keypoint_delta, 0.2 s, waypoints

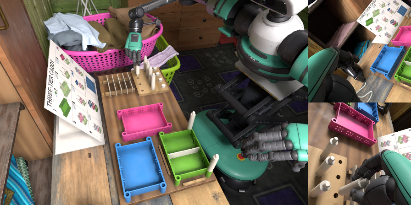R -57 607 866, 0 100 -1, -6 -1 -100, 10, tips 15 34 123, 23 60 125, 6 58 124, -10 40 60, -21 39 54. L 267 391 232, -24 97 8, 92 25 -31, 96, tips 15 12 123, 21 -106 124, 4 -106 125, -12 -107 122, -28 -104 102. Base. Camera 752, 3 72 70, 100 -4 0

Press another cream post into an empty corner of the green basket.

R512475461499501491501501511t501519493i498489496m500492496r500501497l500501498 L500500500 B500500500
